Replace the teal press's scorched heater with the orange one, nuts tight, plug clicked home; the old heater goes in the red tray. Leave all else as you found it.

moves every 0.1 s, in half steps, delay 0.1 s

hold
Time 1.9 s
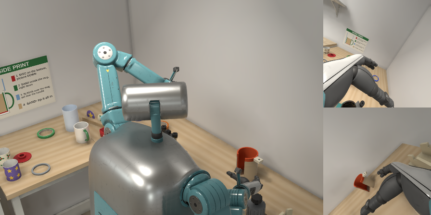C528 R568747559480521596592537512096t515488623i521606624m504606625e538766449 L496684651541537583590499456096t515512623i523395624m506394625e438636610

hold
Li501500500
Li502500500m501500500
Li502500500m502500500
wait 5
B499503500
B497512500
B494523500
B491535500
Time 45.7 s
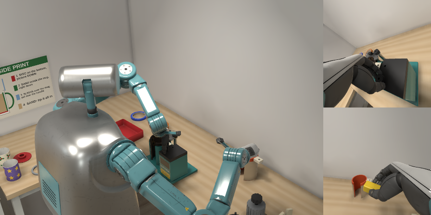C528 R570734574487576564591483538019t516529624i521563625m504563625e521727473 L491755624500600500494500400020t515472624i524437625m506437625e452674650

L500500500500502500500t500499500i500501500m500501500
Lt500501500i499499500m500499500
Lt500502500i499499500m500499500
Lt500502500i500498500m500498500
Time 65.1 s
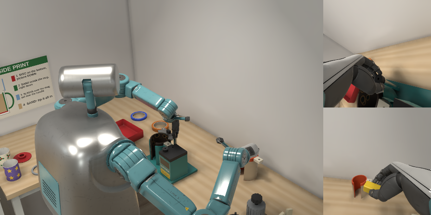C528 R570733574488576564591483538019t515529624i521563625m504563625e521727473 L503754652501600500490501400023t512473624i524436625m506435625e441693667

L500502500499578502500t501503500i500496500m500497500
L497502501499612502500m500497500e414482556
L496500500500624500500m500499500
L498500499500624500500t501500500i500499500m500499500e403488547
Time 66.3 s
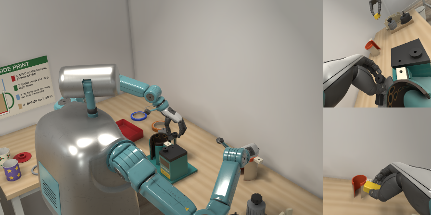C528 R570734574488576564591483538019t515529624i521563625m504563625e521727473 L503754653500600500407500537031t515476624i524431625m506431625e414690681

L501500498500588500500e543572482
L498502499500606500500t500499500
L499502497498588499500t500495500i499504500m500504500
L501500498501544498500
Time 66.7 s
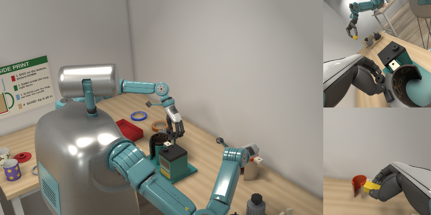C528 R570734574488576564591483538019t515529624i521563625m504563625e521727473 L503754653500600500447500585030t515476624i524431625m506431625e423702677

Lt500495500i500504500m500504500
L499500502502498501500t500500499i500504500m500504500
L502500501500464500500i500499500m500504500
L502500501502420501500t501494499i500501500m500501500e434484530
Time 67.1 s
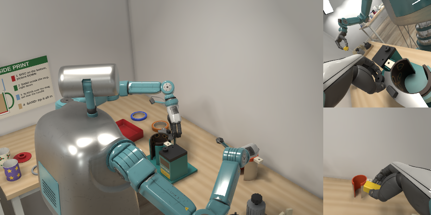C528 R570734574488576564591483538019t515529624i521563625m504563625e521727473 L503754652500600500462500592024t515474624i524435625m506436625e425703676

L497500501500400500500t501487498i499504499m500501499e426466533
L496498498498406499500t502482496i499507498m500504498
L501500498499416497500i499508498m500506497
L501498498498420499500i499509498m499508497
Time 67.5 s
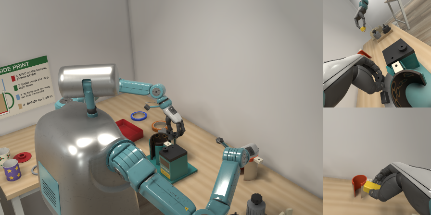C528 R570734574487576564591483538019t515529624i521563625m504563625e521727473 L503754653500600501417499556021t514470624i524435625m506435625e415697680

L501498498498422499500t504485496e493466501
L501500498500424500500
L501500498500420500500
L503500499500408500500
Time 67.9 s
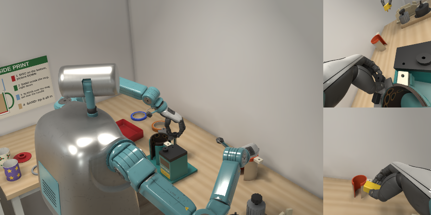C528 R570733574488576564591483538019t515529624i521563625m504563625e521727473 L503754652500600500400500504020t513471624i524436626m506436625e413691681

L503500499500396500500e559506480
L503500499500384500500
L503500499500376500500e593508458
L502500501500374500500
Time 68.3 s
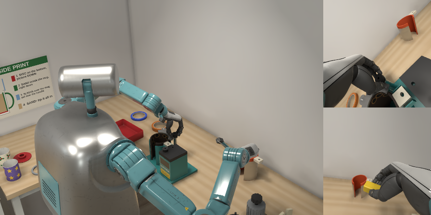C528 R570734574488576564591483538019t515529624i521563625m504563625e521727473 L503754652500600499422499438020t513471624i524436626m506437625e423693678

L502500501502378501500t505484496m500506498e591508442
L503498499502418501500
L503498499504464502500
hold
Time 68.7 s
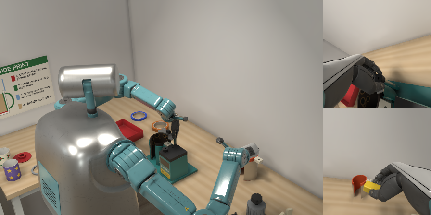C528 R570734574488576564591483538019t515529624i521563625m504563625e521727473 L503754652501600500488500401020t513471624i524436625m506437625e440694668

L502500501
L502500501499500502500
Lt506484495
hold
Lt503491498i499504499m500503499
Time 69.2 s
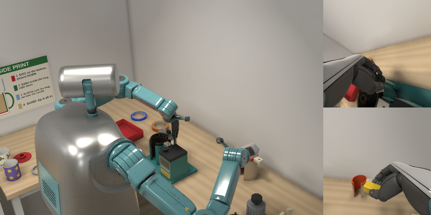C528 R570734574488576564591483538019t515529624i521563625m504563625e521727473 L503754652501600500491500400020t513471624i524436626m506437625e441695667

L502498501500498500500t500499500i500501500m500501500
L502498501500520500500t500501500i500499500m500499500
L502498501499568502500t500501500i500498500m500498500e455482533
L501500503499608502500t500501500i500498500m500498500
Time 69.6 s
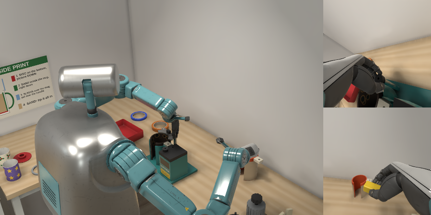C528 R570734574488576564591483538019t515529624i521563625m504563625e521727473 L503754652501600500487500401023t513473625i524435626m506436625e440694668

L497500501500622500500t500502500i500497500m500498500e406482555
L497500501500624500500t501503500i500496500m500496500
L500500500499622502500
L499500502500614500500t502501500m501498500e436482522
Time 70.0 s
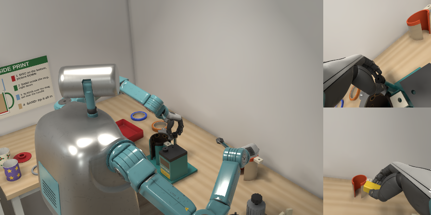C528 R570734574487576564591483538019t515529624i521563625m504563625e521727473 L503754652500600500419500442029t513475625i524432626m506432625e423691678

L499500502500596500500
L499498502500580500500
L501500503498574499500
L501500503498572499500
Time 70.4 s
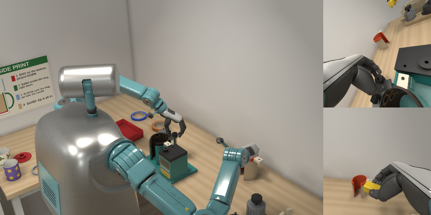C528 R570734574488576564591483538019t515529624i521563625m504563625e521727473 L503754652499600501400499509032t515477625i524430626m506430625e414688681

L501500503500574500500
L501498498500574500500e525550493
L501500498500586500500e540570485
L500502500500606500500
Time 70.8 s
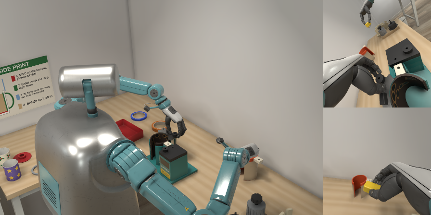C528 R570734574488576564591483538019t515529624i521563625m504563625e521727473 L503753652500600500418500557032t515477625i524430626m506430625e416694680

L500502500498594499500t500493500i500507500m500505500
L501498498501552498500
L498500499503516499500t500494500i500507500m500505500
Lt500499500i499505500m500505500
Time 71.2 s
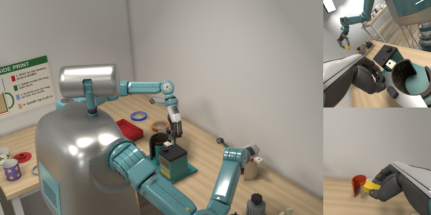C528 R570734574487576564591483538019t515529624i521563625m504563625e521727473 L503753652500600499463501593024t515473625i524435626m506434625e427703675

L500502500500474500500t500497499i499503499m500501500
L502502501502428501500t501490497i499505498m500503498
L499500502500400500500t502484496i499507498m500504498e429472532
L499498502498404499500
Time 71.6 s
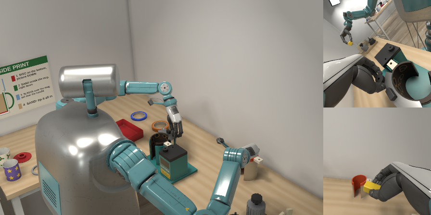C528 R570734574487576564591483538019t515529624i521563625m504563625e521727473 L503754652500600501444499583021t515473625i524437626m507436625e422702678

L500500500498414499500t502485496i498509498m499506498
L501500498498418499500t503483495i498511497m499507497
L500500500498422499500e495462502
L500500500500424500500i498510497
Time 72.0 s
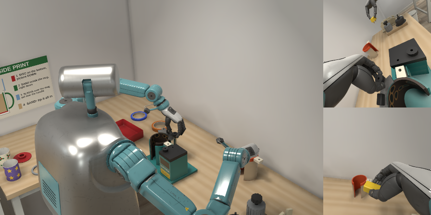C528 R570734574488576564591483538019t515529624i521563625m504563625e521727473 L503754652500600500405500532020t514471625i524437626m506436625e412695681

L500500500500422500500
L502500501500408500500
L502500501500396500500
L502500501500386500500e574506471
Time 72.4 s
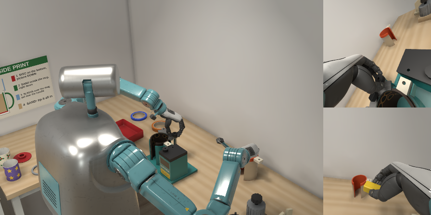C528 R570734574488576564591483538019t515529624i521563625m504563625e521727473 L503754652500600500403500476020t514471625i524437626m506436625e415692680

L502500501500380500500
L502500501500376500500e598510447
L502500501500374500500t503484496i498509497m500506498e594510441
L500500500502410501500t502493498i499504499m500503499
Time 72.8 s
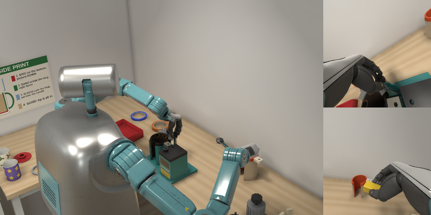C528 R570734574488576564591483538019t515529624i521563625m504563625e521727473 L503754652500600499453500412020t514471625i524437626m506437625e432694673

L500500500502458501500t501500500i500499500m500499500
L500500500t501501500m500499500
Lt501501500i500498500m500498500
L500500500499534502500t501501500i500497500m500498500e479486517
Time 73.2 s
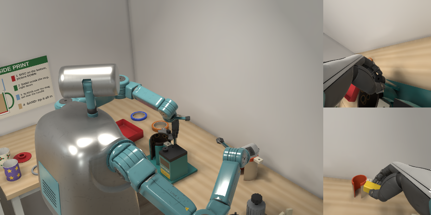C528 R570734574488576564591483538019t515529624i521563625m504563625e521727473 L503753652501600500492500400023t513474625i524436626m506435625e441695667

L502500501499584502500t501503500i500496500m500496500
L499500502500616500500t501504500i500494500m500495500e411480557
L497500501500624500500i500496500m500497500
L498500499500624500500t501500499i500498499e404488545
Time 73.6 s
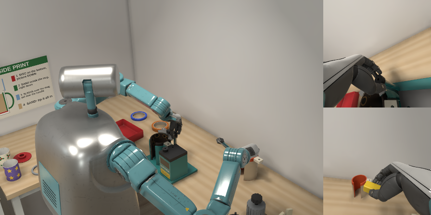C528 R570734574487576564591483538019t515529624i521563625m504563625e521727473 L503754652500600500446500416030t514476625i524431626m506431625e431692674

L499500497498622499500i500500499
L500500500498608499500t500499500e441482520
L501498503498590499500
L501498503498578499500
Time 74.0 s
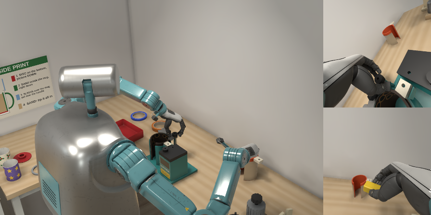C528 R570734574487576564591483538019t515529624i521563625m504563625e521727473 L503754652499600500401499484032t515476624i524430625m506430625e415690680

L502500501498574499500
L502500501501574498500
L502500501501574498500e512550497
L501498498500576500500e524570491
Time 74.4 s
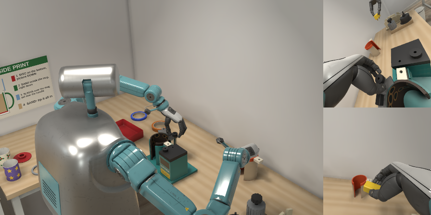C528 R570734574488576564591483538019t515529624i521563625m504563625e521727473 L503754652500600500407500538032t515476625i524430625m506430625e414691681

L498500499500590500500e546574479
L500502500500606500500t500498500i500501500m501502500
L500502500500584500500t500495500i500504500m501505500
L501500498500540500500t500495500m500505500
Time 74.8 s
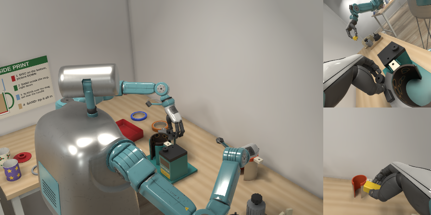C528 R570734574488576564591483538019t515529624i521563625m504563625e521727473 L503753653500600500448500585031t515476625i524430625m506430625e423704677

Lt500495500i500504500m500505500
L500500500502496501500t500500499i500504500m500505500
L500500500502462501500i500504500m500501500
L500500500502420501500i499505500
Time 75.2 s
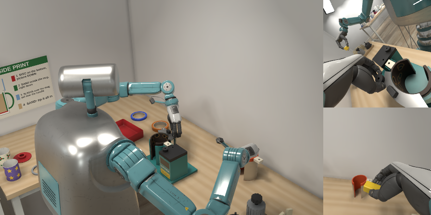C528 R570734574488576564591483538019t515529624i521563625m504563625e521727473 L503753652500600500463500593023t515473625i524435625m507436626e427704675

L497500501501400498500t501494499i499501500m500502499
L499500502499404497500t501488498i499503499m500506498e441470524
L501500503499410497500t501484496i499506497m499509496
L500500500498414499500t501485496m499510496e474488508
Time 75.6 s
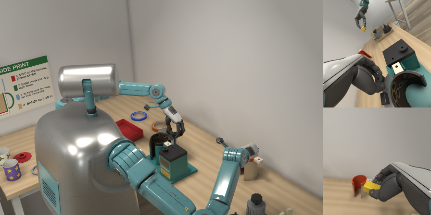C528 R570734574488576564591483538019t515529624i521563625m504563625e521727473 L503754652500600500416500555021t515472624i524436626m507436626e414701680

L500500500500414500500i499507498
L502498501500412500500
L502498501500404500500
L502500501499394497500t502485496
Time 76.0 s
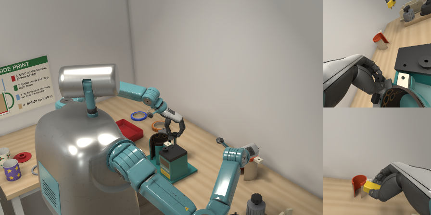C528 R570734574488576564591483538019t515529624i521563625m504563625e521727473 L503754652499600500400499496020t515471624i524437625m506436625e412700681

L502498501499384497500e571510472
L502494501500378500500
L502492501500374500500e599506449
L500490500500374500500e600482441
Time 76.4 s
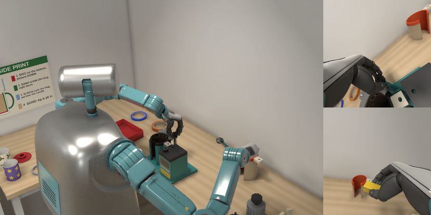C528 R570734574488576564591483538019t515529624i521563625m504563625e521727473 L503753652500600499433499426020t515472624i524437625m506437625e426702676

L500488500502406501500e576464452
L500488500502454501500e537472475
hold
L500492500
